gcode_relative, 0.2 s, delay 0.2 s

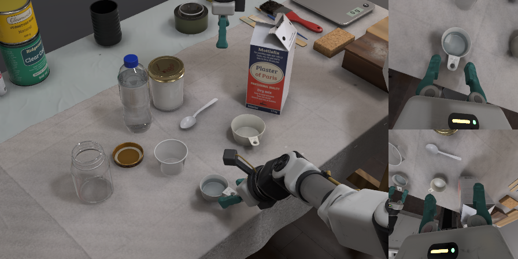R 501 -234 1130, 0 0 -100, 0 -100 0, 72. L 461 66 940, 53 -37 -76, -57 -82 0, 46. Camera 478 739 1770, 7 -72 -70, -100 -8 -1

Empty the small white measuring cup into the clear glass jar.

T2 G91 G1 X0.0 Y-0.4 Z0.1 A0.0 B0.0 C0.0 S28.0
